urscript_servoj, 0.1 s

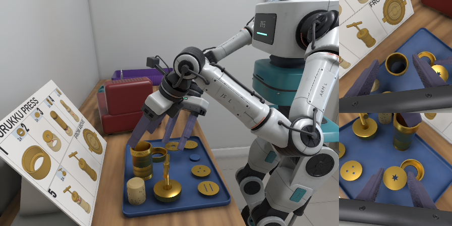R joints 61 -5 -80 81 -141 67 37, 478 211 62, 38 43 -82, 74 -67 -1, 57. L joints 29 35 -4 103 50 -94 168, 565 304 143, 50 -27 -82, -47 -88 0, 80. Torso joints 373. Base. Camera 477 911 461, 1 -92 -38, -100 0 -3
servoj([1.0607, -0.0865, -1.4042, 1.4152, -2.4624, 1.1699, 0.6495]) # right
rq_move(142) # right
servoj([0.5142, 0.6113, -0.0671, 1.8010, 0.8810, -1.6360, 2.9373]) # left
rq_move(95) # left
set_torso([0.373])
set_base([0.000, 0.000, 0.0000])

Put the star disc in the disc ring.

servoj([1.0955, -0.0904, -1.3737, 1.2700, -2.3678, 1.0747, 0.4862]) # right
rq_move(152) # right
servoj([0.5142, 0.6116, -0.0666, 1.8007, 0.8818, -1.6362, 2.9369]) # left
set_base([0.000, 0.000, -0.0001])
